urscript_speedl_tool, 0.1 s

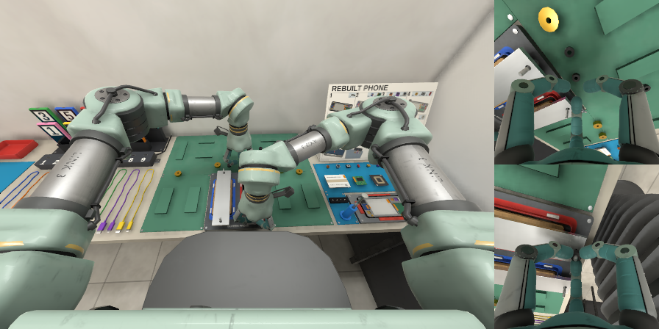R 24 483 208, 0 100 0, -24 0 -97, 12, tips 0 -14 132, 12 7 132, -12 6 132. L -28 479 444, 0 100 0, -4 0 100, 23, tips 0 19 132, 17 -9 133, -17 -10 132. Base. Head 0 48. Camera 521, 0 75 67, 100 0 0

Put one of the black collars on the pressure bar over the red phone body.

speedl(in_tool([0.000, 0.000, 0.000, 0.00, 0.00, 0.00]), a=5) # right
rq_move(255) # right
set_thumb([0.000, 0.000, 0.000]) # right
set_index([0.000, 0.000, 0.000]) # right
set_middle([0.000, 0.000, 0.000]) # right
speedl(in_tool([0.003, -0.002, 0.007, 0.00, 0.00, 0.00]), a=5) # left
rq_move(214) # left
set_thumb([0.000, 0.000, 0.000]) # left
set_index([0.000, 0.000, 0.000]) # left
set_middle([0.000, 0.000, 0.000]) # left
set_base([0.000, 0.000, 0.00])
set_head([0.00, 0.00])
